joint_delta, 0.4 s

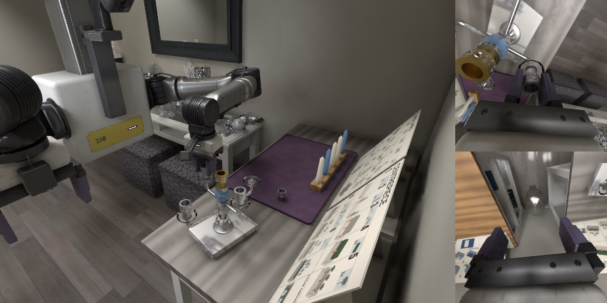R joints 110 57 -87 98 -76 108 -136, 500 -340 332, 0 0 -100, 0 100 0, 94. L joints 99 24 -91 106 -82 90 1, 466 42 198, 0 0 -100, -99 -15 0, 29. Torso joints 356. Base. Camera 905 -400 593, -55 68 -48, 79 62 -2

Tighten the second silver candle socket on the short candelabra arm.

R496502498505497494501500 L474501523503479518001471 T505
